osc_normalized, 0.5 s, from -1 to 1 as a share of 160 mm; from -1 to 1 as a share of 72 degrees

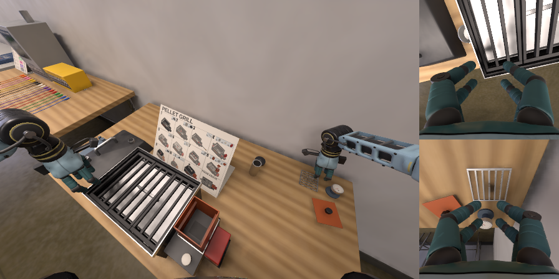R 462 -504 81, -13 -23 -97, 86 -50 0, 25, tips 19 -20 131, 19 20 131, -19 20 131, -19 -20 131. L 352 389 240, 0 0 -100, -72 -70 0, 44, tips 19 30 131, 19 -30 131, -19 -30 131, -19 30 131. Base. Head 0 47. Camera 133 0 661, 68 0 -73, 0 -100 0

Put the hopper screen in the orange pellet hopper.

[0.002, 0.011, -0.068, 0.000, 0.000, 0.000, 0.72, 0.000, 0.030, 0.002, 0.000, -0.026, 0.006, 0.000, -0.028, 0.002, 0.000, 0.027, 0.002, 0.000, 0.000, 0.000, 0.000, 0.000, 0.000, 0.20, 0.000, 0.000, 0.000, 0.000, 0.000, 0.000, 0.000, 0.000, 0.000, 0.000, 0.000, 0.000, 0.000, 0.000, 0.000, 0.000, 0.000]
